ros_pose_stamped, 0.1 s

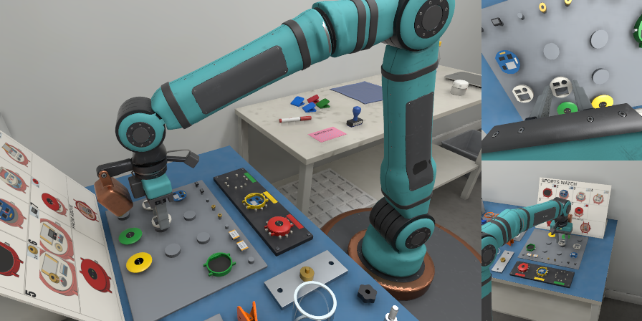R 738 -21 840, 0 0 -100, -20 98 0, 39. Camera 707 527 1302, -23 -82 -53, -96 29 -3
pose: {position: {x: 0.7376, y: -0.0215, z: 0.8396}, orientation: {x: -0.100, y: 0.995, z: 0.001, w: 0.002}}
gripper: {position: 0.0390}

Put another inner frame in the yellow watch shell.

pose: {position: {x: 0.6897, y: -0.0232, z: 0.8614}, orientation: {x: -0.100, y: 0.995, z: 0.001, w: 0.003}}
gripper: {position: 0.0360}
